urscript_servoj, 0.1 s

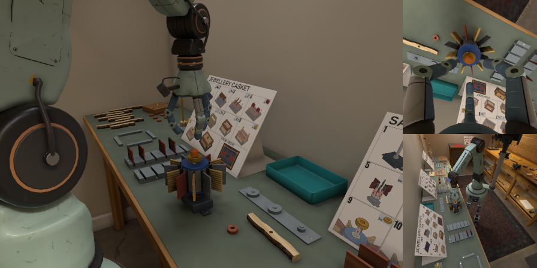R joints 26 6 119 5 48 -55, 343 -169 218, 0 1 -100, 91 42 0, 58, tips 0 -37 147, 32 19 147, -32 19 147. Torso joints 274. Base. Camera -334 -258 455, 93 9 -34, 9 -100 -3
servoj([0.4600, 0.1112, 2.0727, 0.0926, 0.8361, -0.9561])
rq_move(151)
set_thumb([0.000, -0.037, 0.147])
set_index([0.032, 0.019, 0.147])
set_middle([-0.032, 0.019, 0.147])
set_torso([0.274])
set_base([0.000, 0.000, 0.0000])

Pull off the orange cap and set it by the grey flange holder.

servoj([0.4618, 0.1211, 2.0663, 0.0816, 0.8319, -0.9421])
set_index([0.032, 0.018, 0.147])
set_middle([-0.032, 0.018, 0.147])
